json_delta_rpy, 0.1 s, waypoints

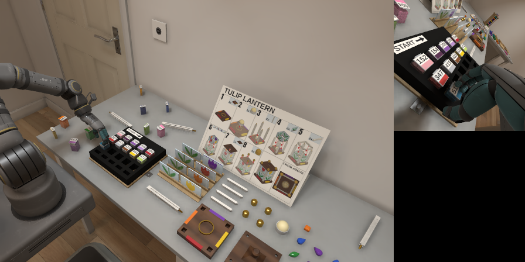R 366 123 872, 1 -3 -100, -2 -100 3, 40, tips 13 13 104, 18 66 105, 3 65 104. Base. Camera -56 -651 1627, 61 45 -65, 62 -78 5

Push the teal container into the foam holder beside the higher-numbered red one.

{"arm": {"position": {"x": -1.5, "y": 0.9, "z": -14.9}, "rotation": {"roll": 1.3, "pitch": 1.3, "yaw": -0.1}, "thumb": {"thumb_x": -0.2, "thumb_y": 0.2, "thumb_z": 0.0}, "index": {"index_x": 0.1, "index_y": 0.9, "index_z": 0.6}, "middle": {"middle_x": 1.0, "middle_y": 1.2, "middle_z": 2.0}}, "base": {"forward": 0.0, "left": 0.1, "turn_left": 0.0}}
